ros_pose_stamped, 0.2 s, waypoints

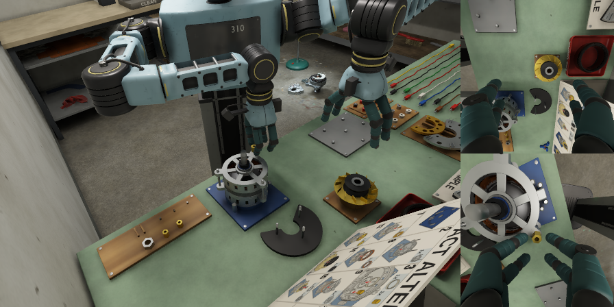R 324 54 121, 0 0 -100, -99 -15 0, 26, tips 19 -21 131, 19 21 131, -19 19 131, -19 -19 131. L 423 241 220, 0 0 -100, 87 49 0, 108, tips 19 62 132, 19 -62 131, -19 -62 131, -19 63 131. Base. Camera 917 -51 611, -76 3 -65, 11 99 -9
right_pose: {position: {x: 0.3243, y: 0.0545, z: 0.1215}, orientation: {x: -0.759, y: 0.651, z: 0.001, w: 0.000}}
right_gripper: {position: 0.0255}
right_thumb: {thumb_x: 0.0189, thumb_y: -0.0212, thumb_z: 0.1309}
right_index: {index_x: 0.0186, index_y: 0.0206, index_z: 0.1306}
right_middle: {middle_x: -0.0186, middle_y: 0.0194, middle_z: 0.1306}
right_ring: {ring_x: -0.0186, ring_y: -0.0192, ring_z: 0.1305}
left_pose: {position: {x: 0.4229, y: 0.2411, z: 0.2197}, orientation: {x: -0.506, y: -0.863, z: -0.001, w: 0.002}}
left_gripper: {position: 0.1083}
left_thumb: {thumb_x: 0.0188, thumb_y: 0.0620, thumb_z: 0.1315}
left_index: {index_x: 0.0186, index_y: -0.0625, index_z: 0.1314}
left_middle: {middle_x: -0.0186, middle_y: -0.0623, middle_z: 0.1311}
left_ring: {ring_x: -0.0186, ring_y: 0.0625, ring_z: 0.1311}
base: {forward: 0.0000, left: 0.0000, turn_left: 0.000}

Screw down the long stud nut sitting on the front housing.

right_pose: {position: {x: 0.3133, y: 0.0481, z: 0.1221}, orientation: {x: -0.936, y: 0.352, z: 0.001, w: 0.001}}
right_thumb: {thumb_x: 0.0189, thumb_y: -0.0209, thumb_z: 0.1308}
right_index: {index_x: 0.0186, index_y: 0.0207, index_z: 0.1305}
right_middle: {middle_x: -0.0186, middle_y: 0.0203, middle_z: 0.1308}
right_ring: {ring_x: -0.0186, ring_y: -0.0206, ring_z: 0.1309}
left_pose: {position: {x: 0.4229, y: 0.2409, z: 0.2198}, orientation: {x: -0.506, y: -0.863, z: -0.001, w: 0.002}}
left_gripper: {position: 0.1089}
left_thumb: {thumb_x: 0.0188, thumb_y: 0.0623, thumb_z: 0.1314}
left_index: {index_x: 0.0186, index_y: -0.0629, index_z: 0.1312}
left_middle: {middle_x: -0.0186, middle_y: -0.0628, middle_z: 0.1318}
left_ring: {ring_x: -0.0186, ring_y: 0.0629, ring_z: 0.1315}
base: {forward: 0.0001, left: -0.0002, turn_left: 0.000}
